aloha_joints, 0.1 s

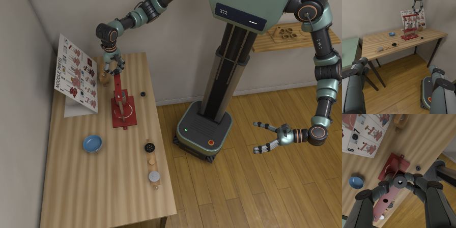R joints 14 41 91 41 -105 -165, 470 -467 272, -1 0 -100, -97 26 1, 22, tips 0 -19 146, 12 20 147, -12 20 147. L joints -6 43 83 111 -73 -13, 445 301 255, 29 -86 -41, -96 -27 -11, 126, tips 0 75 145, 12 -74 147, -12 -74 147. Torso joints 927. Base. Camera 1066 151 1152, -49 -23 -84, -49 87 5
[-0.113, 0.745, 1.440, 1.945, -1.271, -0.225, 1.00, 0.000, 0.075, 0.145, 0.012, -0.074, 0.147, -0.012, -0.074, 0.147, 0.248, 0.720, 1.580, 0.719, -1.830, -2.872, 0.17, 0.000, -0.019, 0.146, 0.012, 0.020, 0.147, -0.012, 0.020, 0.147, 0.927, 0.000, 0.000, 0.000]

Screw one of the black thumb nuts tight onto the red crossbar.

[-0.115, 0.746, 1.442, 1.946, -1.270, -0.226, 1.00, 0.000, 0.075, 0.145, 0.012, -0.074, 0.147, -0.012, -0.074, 0.147, 0.238, 0.729, 1.586, 0.728, -1.821, -2.437, 0.03, 0.000, 0.006, 0.133, 0.012, -0.001, 0.139, -0.012, -0.001, 0.138, 0.927, 0.000, 0.000, 0.000]
